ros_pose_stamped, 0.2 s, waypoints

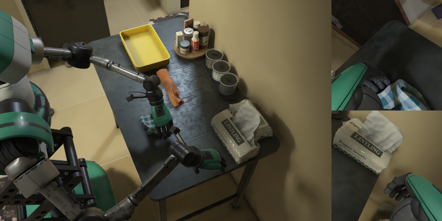R 584 -335 122, 1 -1 -100, 100 0 1, 56, tips 15 12 124, 21 82 126, 4 82 125, -13 82 122, -28 85 109. L 506 -54 16, 1 2 -100, 3 100 2, 47, tips 16 -16 125, 21 -77 126, 4 -78 125, -13 -78 122, -28 -80 109. Base. Camera 278 -775 1127, 21 58 -79, 93 -37 -2
right_pose: {position: {x: 0.5845, y: -0.3352, z: 0.1220}, orientation: {x: 0.708, y: 0.706, z: 0.000, w: 0.006}}
right_gripper: {position: 0.0555}
right_thumb: {thumb_x: 0.0153, thumb_y: 0.0116, thumb_z: 0.1240}
right_index: {index_x: 0.0211, index_y: 0.0824, index_z: 0.1256}
right_middle: {middle_x: 0.0044, middle_y: 0.0818, middle_z: 0.1251}
right_ring: {ring_x: -0.0129, ring_y: 0.0825, ring_z: 0.1221}
right_little: {little_x: -0.0278, little_y: 0.0850, little_z: 0.1091}
left_pose: {position: {x: 0.5061, y: -0.0541, z: 0.0158}, orientation: {x: 0.013, y: 1.000, z: 0.012, w: 0.007}}
left_gripper: {position: 0.0467}
left_thumb: {thumb_x: 0.0155, thumb_y: -0.0159, thumb_z: 0.1245}
left_index: {index_x: 0.0212, index_y: -0.0774, index_z: 0.1257}
left_middle: {middle_x: 0.0040, middle_y: -0.0777, middle_z: 0.1252}
left_ring: {ring_x: -0.0129, ring_y: -0.0776, ring_z: 0.1219}
left_little: {little_x: -0.0275, little_y: -0.0803, little_z: 0.1095}
base: {forward: 0.0000, left: 0.0000, turn_left: 0.000}

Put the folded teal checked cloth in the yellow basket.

right_pose: {position: {x: 0.5853, y: -0.3352, z: 0.1218}, orientation: {x: 0.708, y: 0.706, z: 0.000, w: 0.005}}
right_gripper: {position: 0.0554}
right_thumb: {thumb_x: 0.0152, thumb_y: 0.0122, thumb_z: 0.1240}
right_index: {index_x: 0.0211, index_y: 0.0816, index_z: 0.1256}
right_little: {little_x: -0.0283, little_y: 0.0852, little_z: 0.1087}
left_pose: {position: {x: 0.5064, y: -0.0497, z: 0.0141}, orientation: {x: 0.013, y: 1.000, z: 0.003, w: 0.007}}
left_gripper: {position: 0.0348}
left_thumb: {thumb_x: 0.0145, thumb_y: -0.0209, thumb_z: 0.1245}
left_index: {index_x: 0.0212, index_y: -0.0689, index_z: 0.1257}
left_middle: {middle_x: 0.0040, middle_y: -0.0706, middle_z: 0.1252}
left_ring: {ring_x: -0.0129, ring_y: -0.0689, ring_z: 0.1220}
left_little: {little_x: -0.0275, little_y: -0.0748, little_z: 0.1095}
base: {forward: 0.0000, left: -0.0005, turn_left: 0.000}
